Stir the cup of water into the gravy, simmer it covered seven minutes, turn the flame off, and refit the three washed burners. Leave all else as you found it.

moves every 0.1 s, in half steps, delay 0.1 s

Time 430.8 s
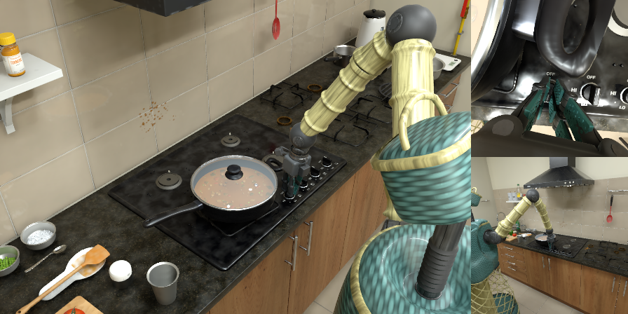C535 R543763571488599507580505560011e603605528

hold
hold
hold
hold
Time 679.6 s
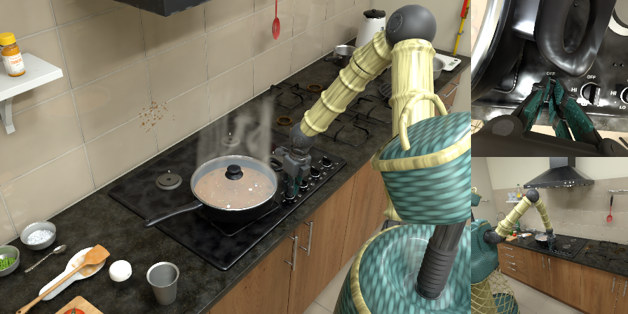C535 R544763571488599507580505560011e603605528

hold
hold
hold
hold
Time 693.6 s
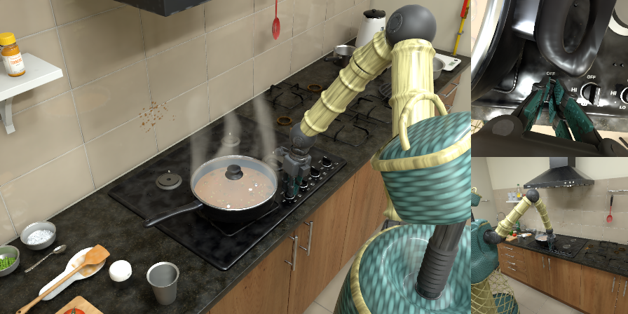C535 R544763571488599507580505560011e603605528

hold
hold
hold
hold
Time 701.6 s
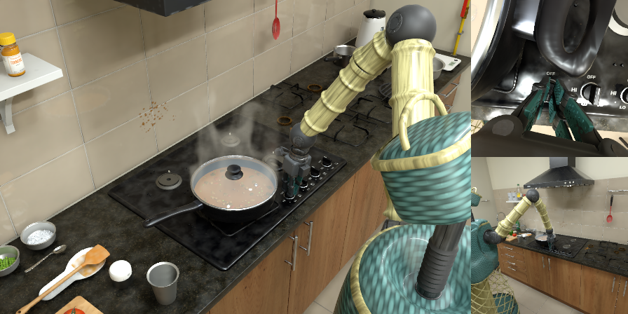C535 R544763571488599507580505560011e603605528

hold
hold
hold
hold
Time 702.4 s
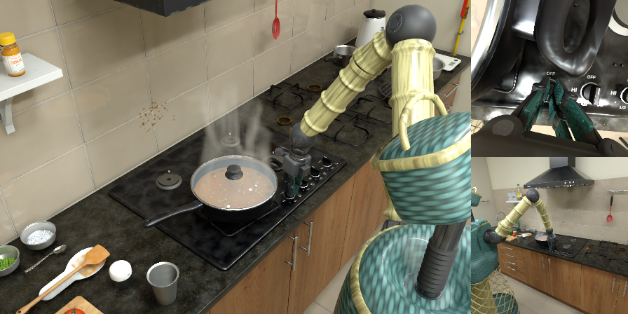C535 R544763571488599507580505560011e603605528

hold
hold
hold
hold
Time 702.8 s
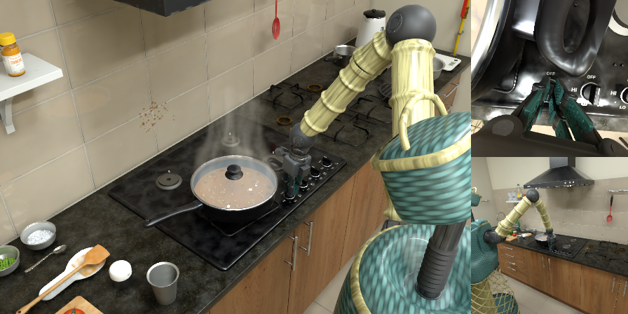C535 R544763571488599507580505560011e603605528

hold
hold
hold
hold
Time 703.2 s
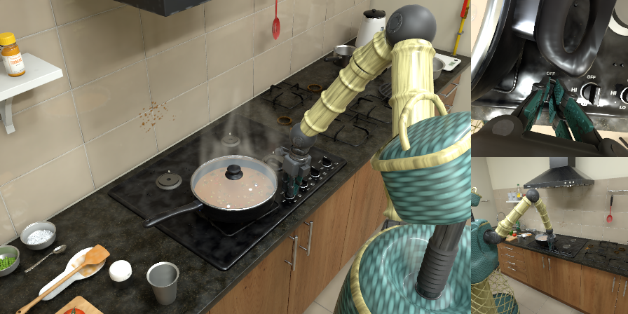C535 R544763571488599507580505560011e603605528

hold
hold
hold
hold
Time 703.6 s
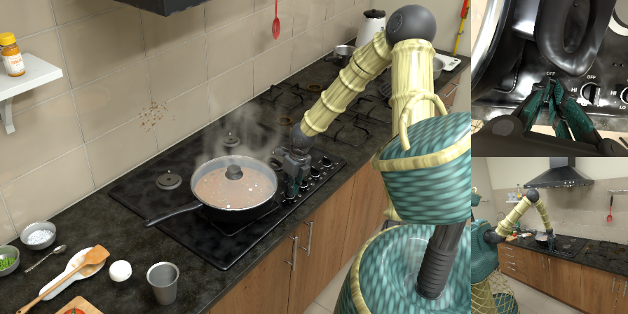C535 R544763571488599507580505560011e603605528

hold
hold
hold
hold
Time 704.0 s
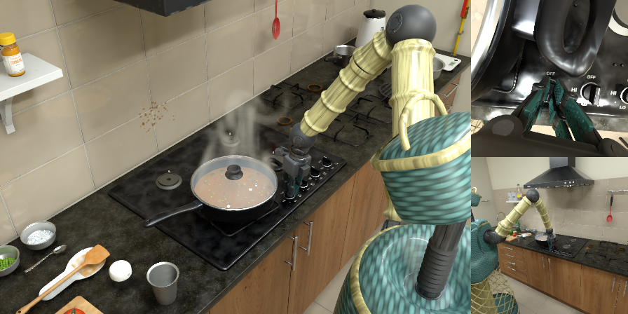C535 R544763571488599507580505560011e603605528

hold
hold
hold
hold
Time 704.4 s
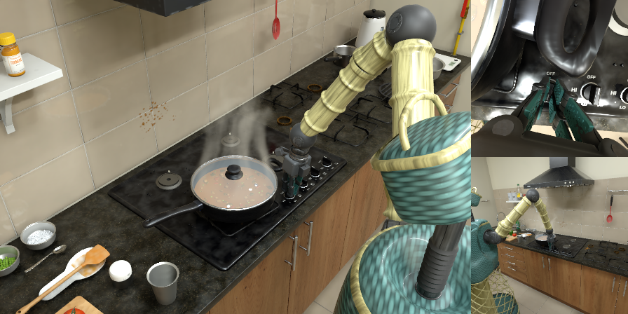C535 R544764571488599507580505560011e603605528

hold
hold
hold
hold
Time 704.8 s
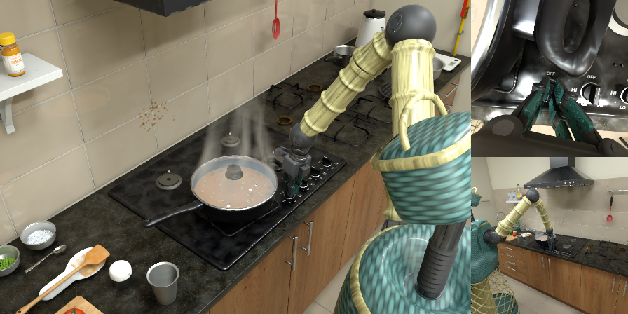C535 R544764571488599507580505560011e603605528

hold
hold
hold
hold
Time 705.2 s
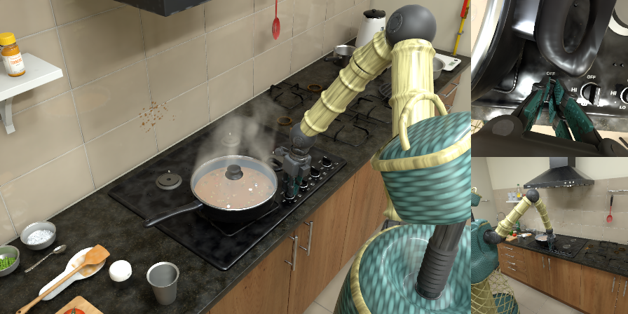C535 R544764571488599507580505560011e603605528

hold
hold
hold
hold
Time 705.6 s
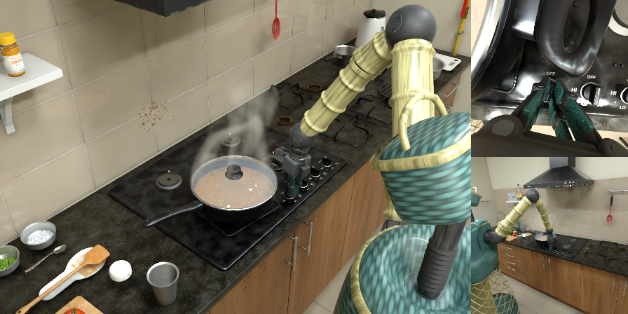C535 R544764571488599507580505560011e603605528

hold
hold
hold
hold
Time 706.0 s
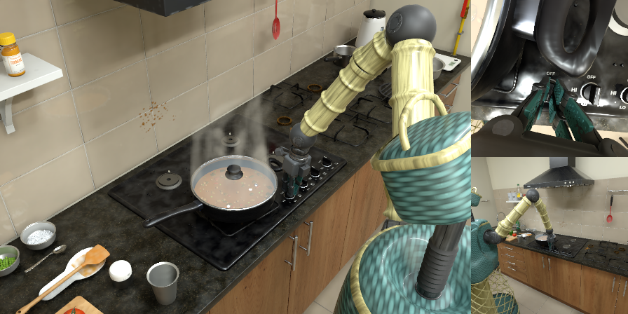C535 R544764571488599507580505560011e603605528

hold
hold
hold
hold
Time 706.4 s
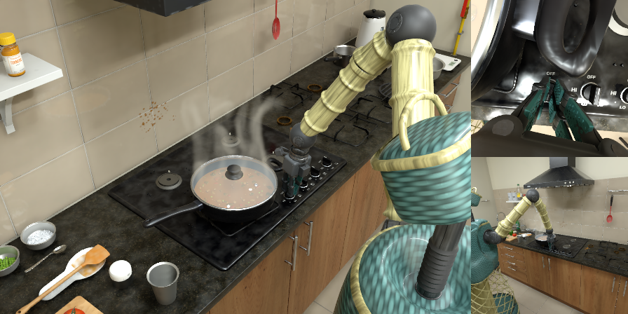C535 R544764571488599507580505560011e603605528

hold
hold
hold
hold
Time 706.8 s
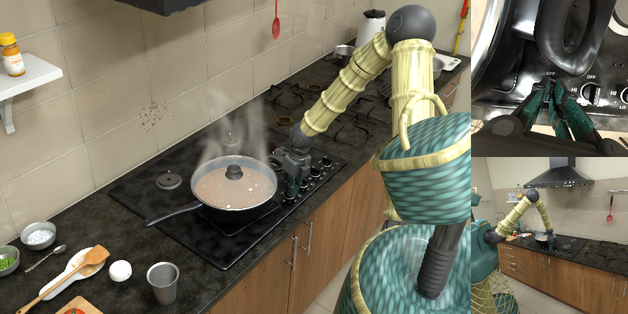C535 R544764571488599507580505560011e603605528

hold
hold
hold
hold
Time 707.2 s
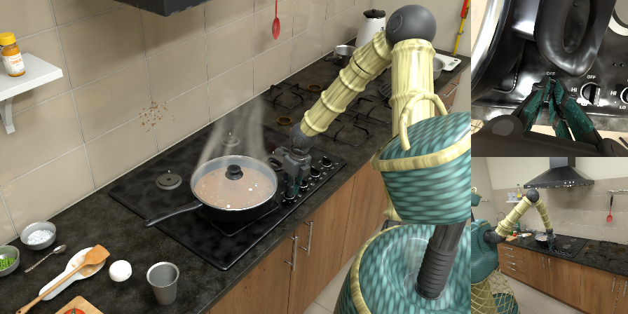C535 R544764571488599507580505560011e603605528

hold
R502502499497512502500
R502502499495528504500
R502502499492548503500
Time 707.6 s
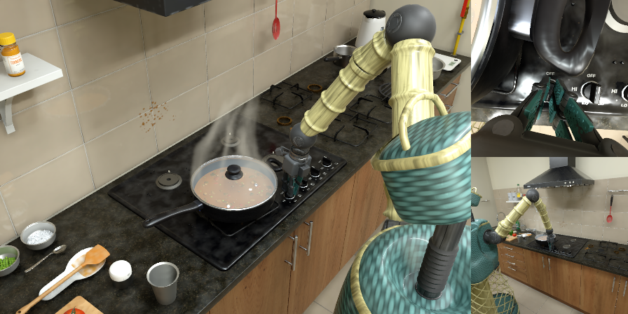C535 R544764571488599506584506555011e603605528

R502502499491562505500
R502502499491570505500
R502502499489572506500
R502502499489574506500
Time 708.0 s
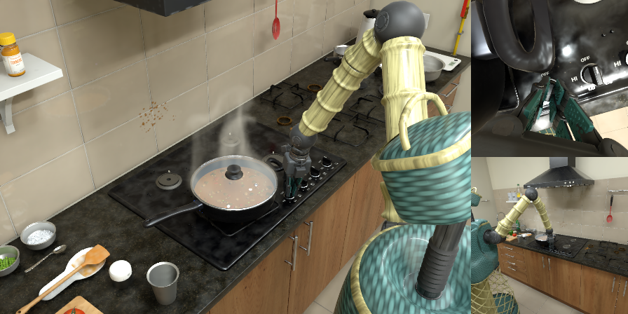C535 R544764571488599507598510518012e595602526

R503500500489574506500
R503500500489574506500
R503500500489574506500e465494492
R503500500489574506500
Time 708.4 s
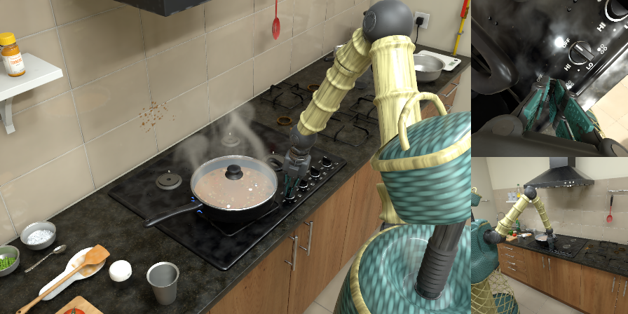C535 R543764571488599506590513458012e588600524

R503500500491574505500
R504500499491574505500
R504500499489574506500
R504500499489574506500
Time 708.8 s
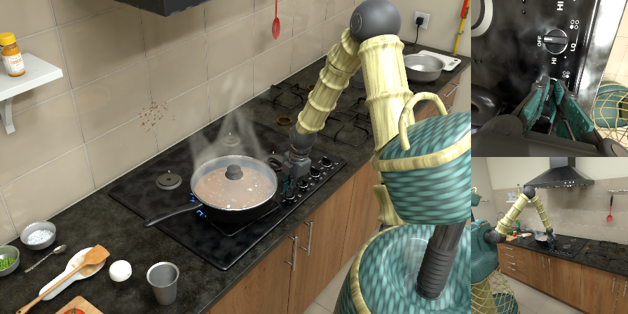C535 R543764571488599506560512421012e579599521

R504502499491574505500
R504502499491576505500
R504502499491576505500
R504502499491574505500
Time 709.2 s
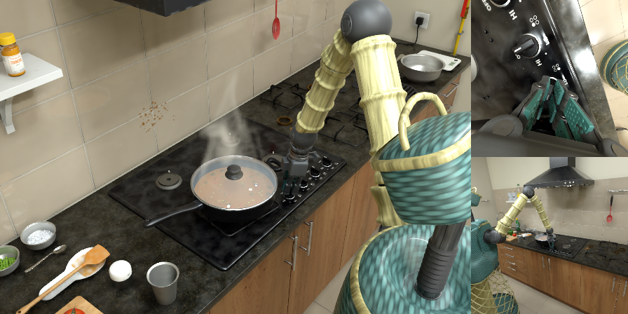C535 R543763571487599505502506400011e573598520

R504502499492572503500e459500489
R504502499492572503500
R504502499492568503500
R504502499492552503500
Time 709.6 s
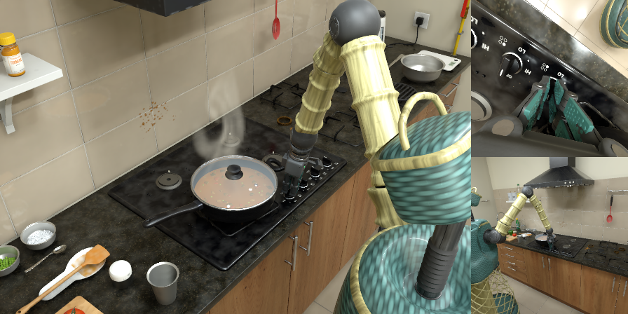C535 R543763571487599506451499413011e566598517

R504502499494536502500
hold
R504502499497506500500
hold
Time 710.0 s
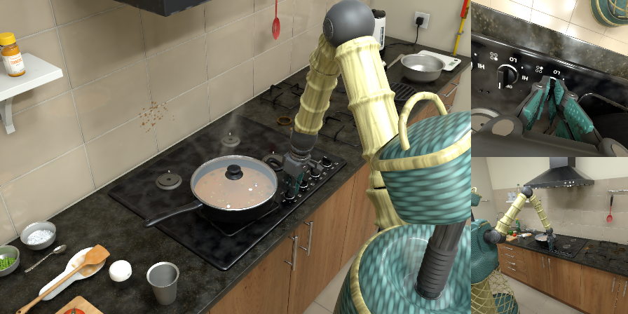C535 R543763571487599507434496425011e562598516

hold
R504502499499502498521
hold
R500500500498502501500
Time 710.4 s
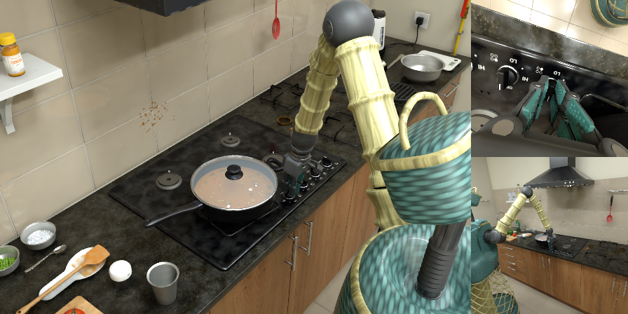C535 R544764571487599506434496425025e562598516

hold
R500488497e491494489
R502472496e487482474
R508446497e497468457
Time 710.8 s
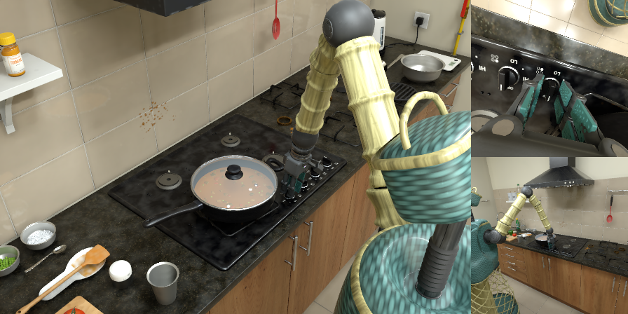C535 R544763571487599506433495426032e562598515

R514420499e502454440
R521404504503508500540e500448426
R521400514510520500540
R523408523516534500540
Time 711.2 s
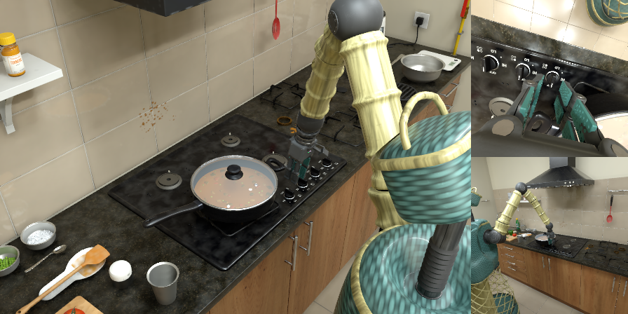C535 R548745571487599508430496428035e562589503

R519422528522546503540
R519434531525554503540
R519438531527556502529
R519436531527556502500
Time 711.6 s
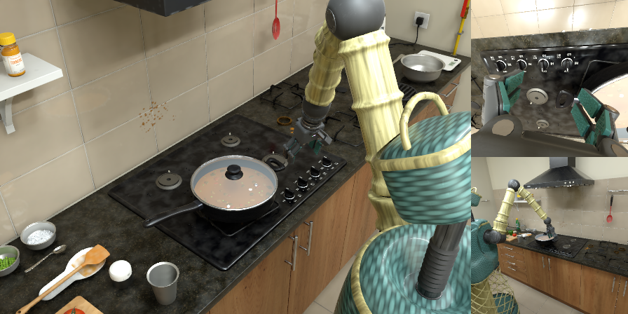C535 R552729578491596528410504457105e557581487

R518436529528556503500
R518438529528556503500
R518438529527556502500e365544428
R518438529527556502500e345568431
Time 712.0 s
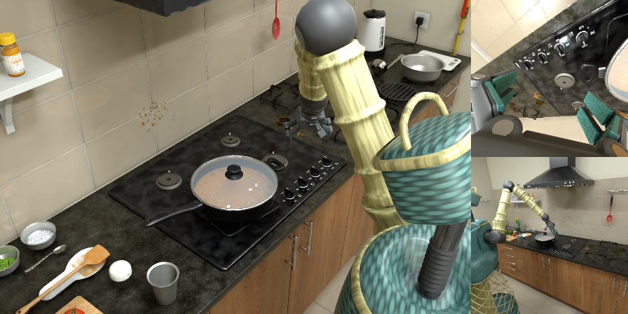C535 R556715584505588548400506499112e540582472

R515438529527556502500e345586441
R514444525524548501500e374582456
R512458519520536500500e409568472
R509476511512522499500
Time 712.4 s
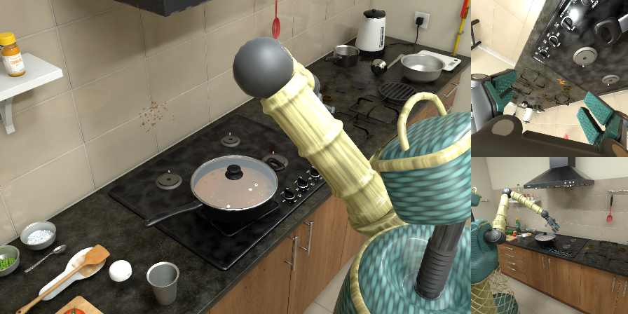C535 R560702590524579557407501537112e510597460

R504490505
R501498502502502499500
hold
hold
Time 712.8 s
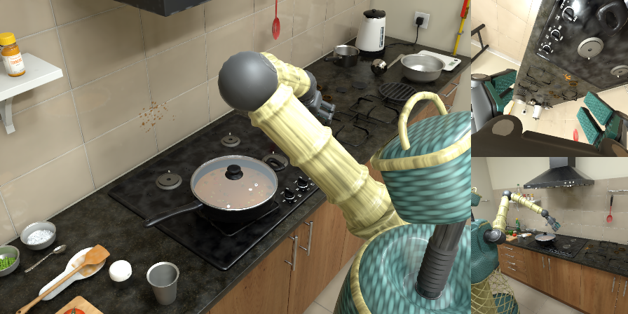C535 R560701591528577558410500544112e503603458

hold
R502500499
B500500497
B500500491
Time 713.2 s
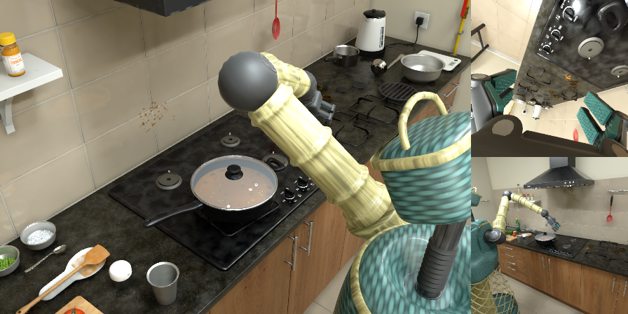C535 R561701591528576558410500544112e503603458

B500500483
B500500475
R504500499 B500500468
R504498499 B500500462
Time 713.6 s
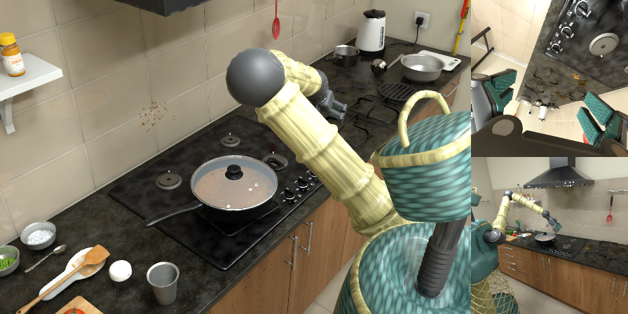C535 R573701592531576556413500549112e506603462

R503498500 B500500456
B500500450
R502500499 B500500444
B500500438
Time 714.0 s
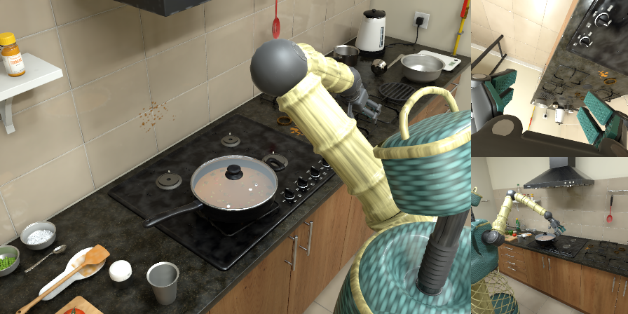C535 R604701593539576551420500560112e519603472

B500500433
R502498499 B500500429
R502498499500502500500 B500500426
R502500499 B500500422
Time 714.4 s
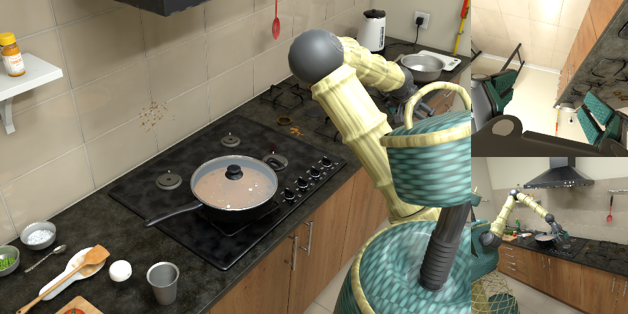C535 R642701587547576544432500573112e539603484

B500500419
B500500417
R500498497 B500500416
B500500415
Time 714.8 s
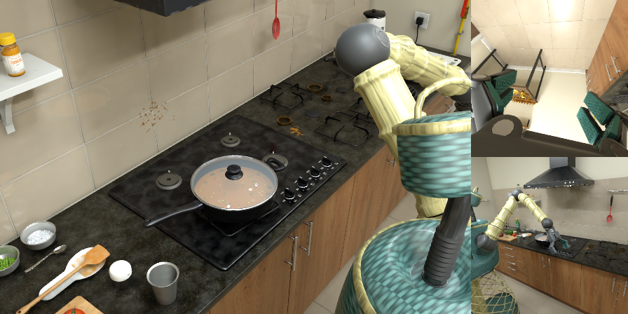C535 R697701564557577529455500589112e566603493

B500500415
B500500415
B500500416
B500500418
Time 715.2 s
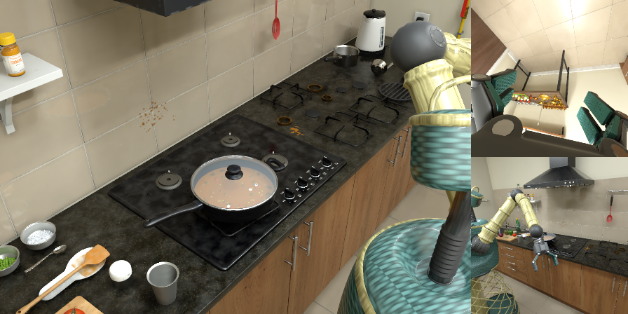C535 R741701531563577513479500598112e596603495

B500500420
B499500423
B499500426
B500500430
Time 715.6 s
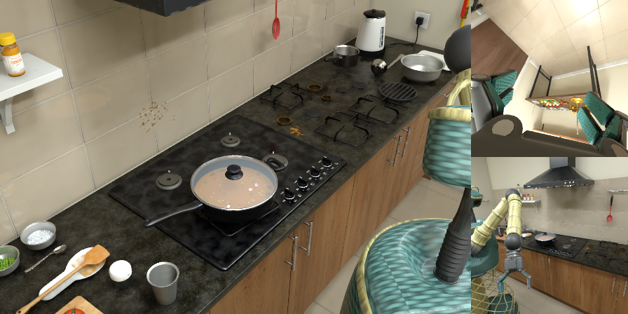C535 R773701491564577498503500600112e624603490

R498498501 B500500435
B500500440
B500500445
B500500451
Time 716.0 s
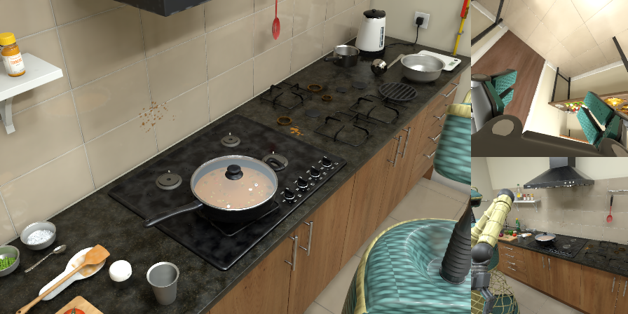C535 R791701454563577486522500598112e646603480

R497500502 B500500458
B500500464
B500500470
R498498501 B500500477
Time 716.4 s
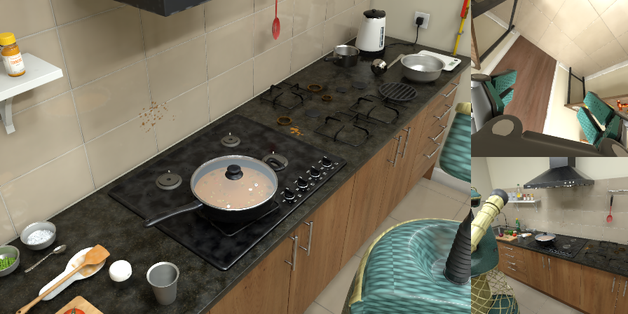C535 R799701429561577479534500594112e659603472

B500500485
R498498504500498500500 B500500492
B502500497
B507500500
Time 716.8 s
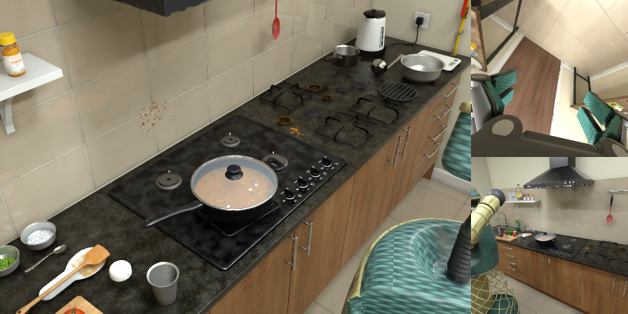C535 R801701421560577477536500593112e664603468

B515500501
B523500501
B531500501
B538500501
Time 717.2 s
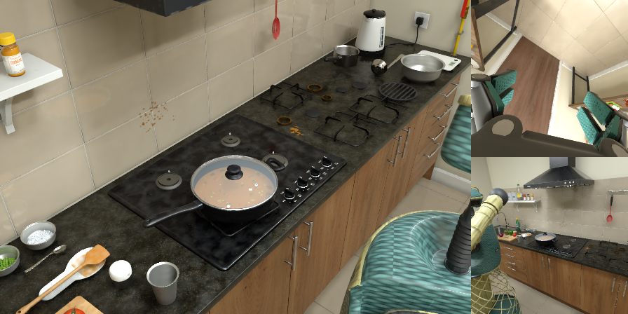C535 R803701428560577477536500593112e665603473

B545500501
B551500501
B556500500
B561500500
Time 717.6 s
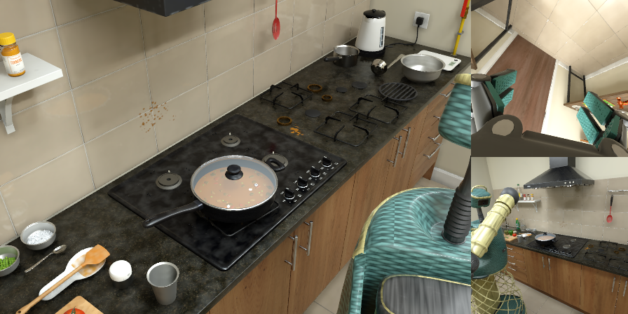C535 R809701447560577477536500593112e671603492

B565500501
B569500501
B571500500
B572500500
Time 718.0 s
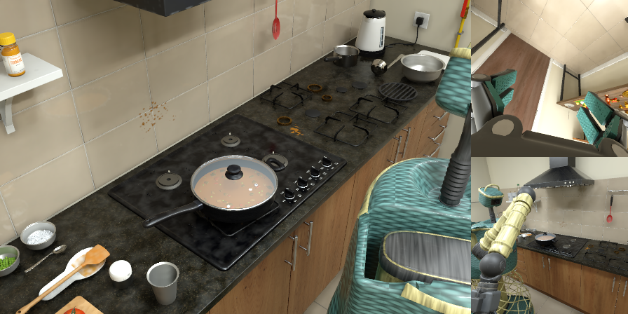C535 R817700475560577477536500593112e678603518

B572500501
B571500501
B569500500
B566500500
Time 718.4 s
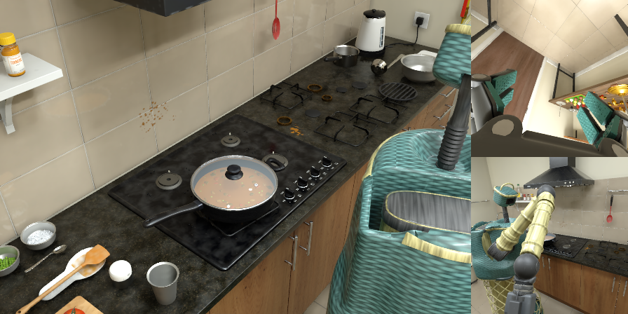C535 R826701505560577477536500593112e687603548

B563500500
B559500500
B553500501
B547500501
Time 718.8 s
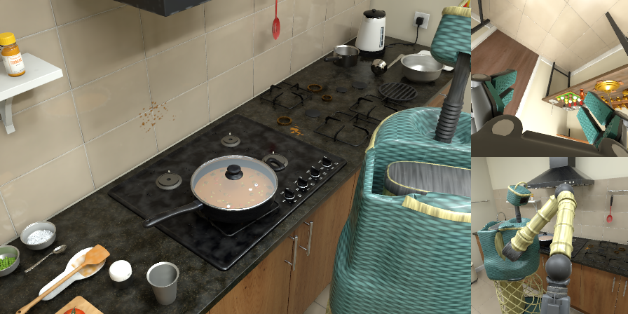C535 R833701530560577477536500593112e695603574

R498498497 B541500500
B534500500
B526500500
B518500500
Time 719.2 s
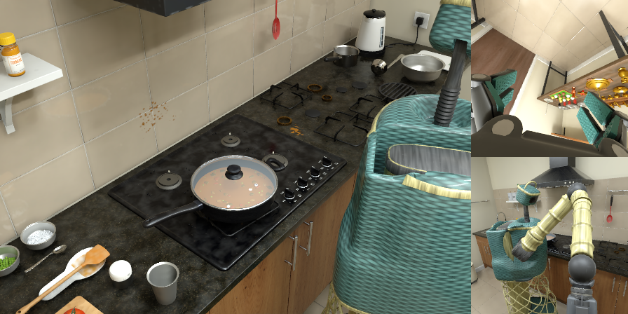C535 R838701547560577477536500593112e700603591

B510500500
B504500502
B500500507
B499500515
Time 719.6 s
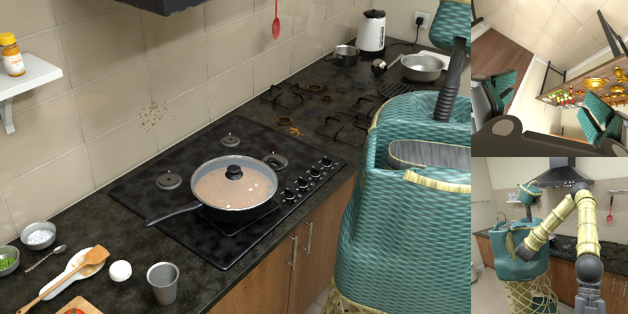C535 R839701551560577477536500593112e701603597

B500500524
R498498504 B500500533
B499500541
R497498502 B499500549
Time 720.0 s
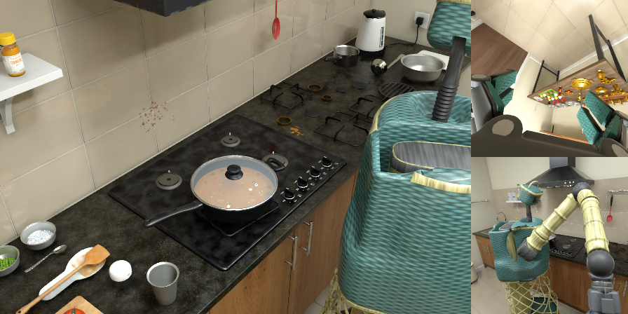C535 R834701568562577482528500596112e695603601

B500500556
B500500562
R498500504 B500500567
B500500572
